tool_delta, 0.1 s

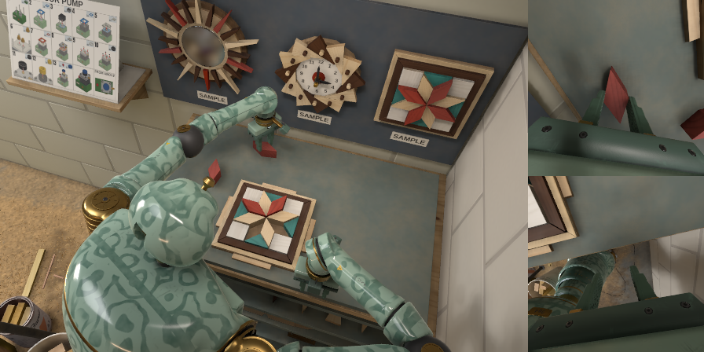R 140 1024 419, 0 100 0, 95 0 -31, 48. L 11 1069 974, 0 100 0, -80 0 -61, 38. Base. Camera 1136, 1 79 61, 100 -1 0

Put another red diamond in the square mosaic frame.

R500500500 L507504481500500501462 B500500500
